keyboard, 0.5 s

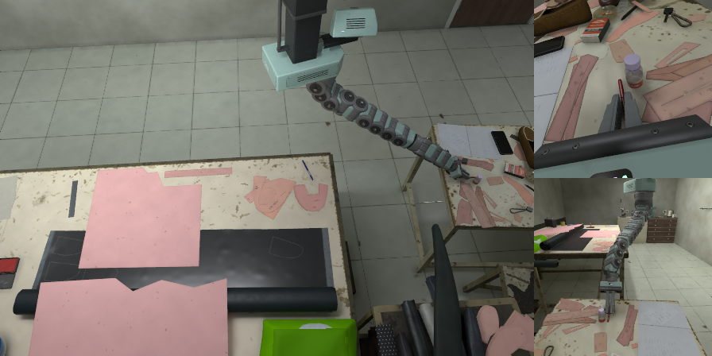R 1058 1780 1073, 78 63 -4, -5 0 -100, 8. Base. Camera 1797, -1 86 51, 100 1 0

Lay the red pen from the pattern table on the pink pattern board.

> r20 s1 x8
